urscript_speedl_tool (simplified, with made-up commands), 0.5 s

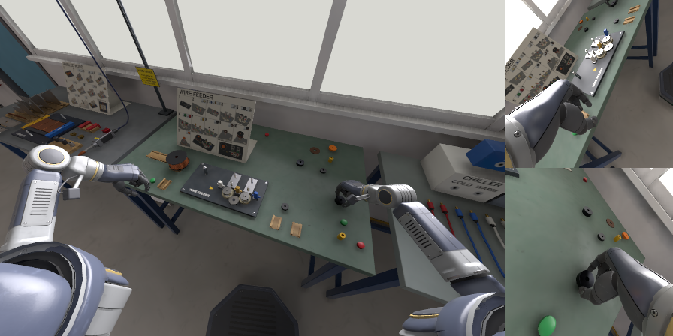R 374 623 366, -1 100 0, -18 0 98, 19, tips 15 23 124, 16 70 125, 6 44 69, -10 40 61, -21 39 56. L -400 507 332, 0 100 0, -84 0 -54, 11, tips 14 -28 124, 15 -66 125, 6 -43 74, -10 -40 66, -21 -40 59. Base. Head 6 49. Camera 639, 0 75 66, 100 0 0

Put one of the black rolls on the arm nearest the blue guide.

right: speedl(in_tool([0.080, 0.024, -0.146, 0.00, 0.00, -0.25]), a=5)
right: rq_move(244)
right: set_thumb([0.000, 0.000, 0.000])
right: set_index([0.000, 0.000, 0.000])
right: set_middle([0.000, 0.000, -0.011])
right: set_ring([0.000, 0.002, -0.006])
right: set_little([-0.002, 0.001, -0.007])
left: speedl(in_tool([0.000, -0.001, 0.000, 0.00, 0.00, 0.00]), a=5)
left: rq_move(224)
left: set_thumb([0.000, 0.000, 0.000])
left: set_index([0.000, 0.000, 0.000])
left: set_middle([0.000, 0.000, 0.000])
left: set_ring([0.000, 0.000, 0.000])
left: set_little([0.000, 0.000, 0.000])
set_base([0.000, 0.000, 0.000])
set_head([0.00, 0.00])
